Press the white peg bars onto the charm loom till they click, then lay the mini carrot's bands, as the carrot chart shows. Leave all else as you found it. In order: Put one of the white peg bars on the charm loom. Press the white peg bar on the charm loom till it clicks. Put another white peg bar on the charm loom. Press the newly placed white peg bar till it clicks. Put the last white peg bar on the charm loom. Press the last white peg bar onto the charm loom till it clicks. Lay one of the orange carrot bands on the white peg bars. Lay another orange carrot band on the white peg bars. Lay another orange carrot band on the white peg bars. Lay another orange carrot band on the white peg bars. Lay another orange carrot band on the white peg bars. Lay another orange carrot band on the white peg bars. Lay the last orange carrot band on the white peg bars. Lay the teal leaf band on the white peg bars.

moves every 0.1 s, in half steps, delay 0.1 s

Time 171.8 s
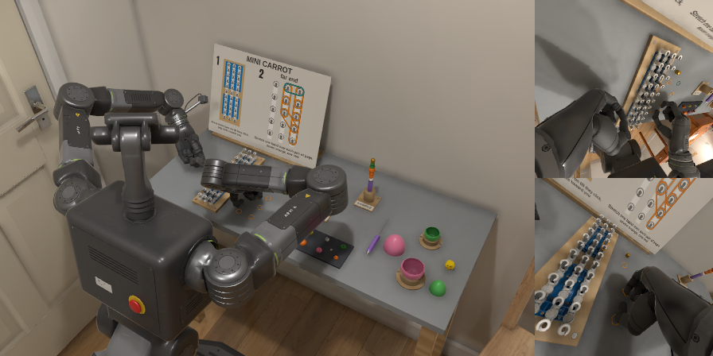C543 R474784523500600499568500573004t517533607i518561608m507543574r490540566l478539559e528725473 L441767552541505409490401490000t518460605i520449608m506456568r490458560l478460555e359709551

R501508498
R499506498
R501506498
R502502499
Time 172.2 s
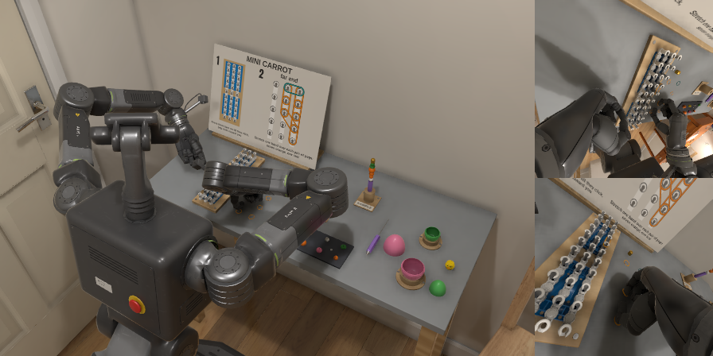C543 R473786523499600499568501573004t517533607i518561608m507543574r490540566l478539559e529727473 L441767552541505409490401490000t518460605i520449608m506456568r490458560l478460555e359709551

R506500502
R506498502
R505498504
R503498503
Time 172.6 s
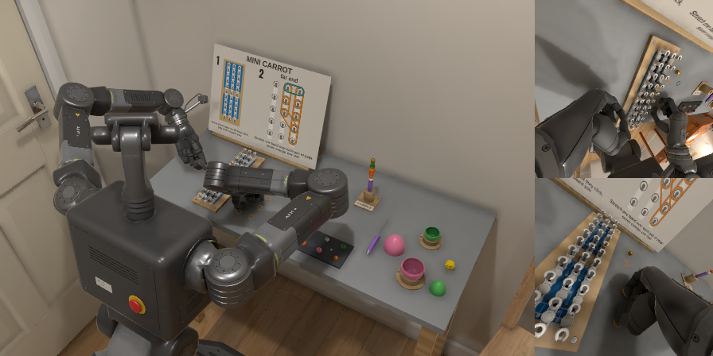C543 R474786523499600499568501573004t517533607i518561608m507543574r490540566l478539559e529727473 L441767552541505409490401490000t518460605i520449608m506456568r490458560l478460555e359709551

R505498504
hold
hold
hold
